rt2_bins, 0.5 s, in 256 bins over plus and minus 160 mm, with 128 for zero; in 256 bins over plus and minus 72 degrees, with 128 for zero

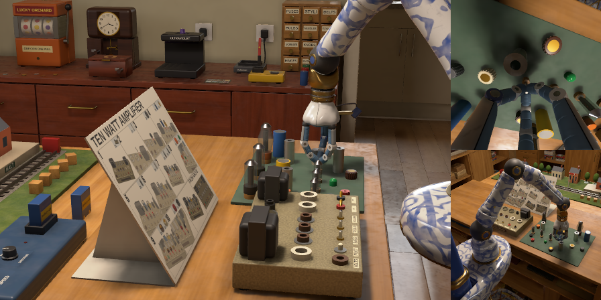R 417 -275 51, 1 -1 -100, 21 98 0, 1, tips 0 -7 146, 8 5 146, -7 4 146. Base. Camera 341 1435 594, 17 -94 -30, -98 -18 0

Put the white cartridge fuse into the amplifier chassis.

0 132 148 185 129 128 124 255 128 128 128 128 128 128 128 128 128 128 128 128
